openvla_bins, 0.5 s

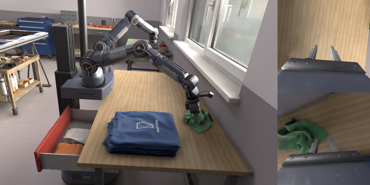R 320 148 1044, 28 88 39, -24 45 -86, 35. L 121 -328 1745, -6 100 -1, -100 -6 -2, 43. Base. Camera 1421, 7 -91 -41

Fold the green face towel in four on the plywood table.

131 133 129 128 129 128 81 128 128 128 128 128 128 100 128 128 128
